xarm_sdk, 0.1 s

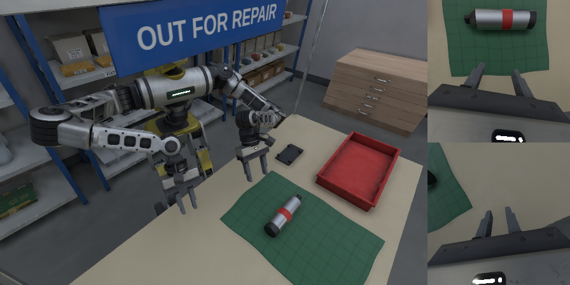R 474 -145 92, 47 0 -88, 1 -100 0, 28. L 470 127 89, 47 1 -88, 1 -100 0, 60. Base. Camera 841 -259 668, -67 37 -64, 49 87 0
right.set_servo_cartesian([473.9, -145.3, 92.0, 179.9, -27.8, 0.4])
right.set_gripper_position(219)
left.set_servo_cartesian([469.5, 127.4, 88.8, -179.8, -28.2, 0.4])
left.set_gripper_position(460)
base.move(0.0, 0.0, 0.0)

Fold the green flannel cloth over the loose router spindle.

left.set_servo_cartesian([469.9, 127.5, 88.8, -179.8, -28.1, 0.3])
base.move(0.0, 0.0, 0.3)
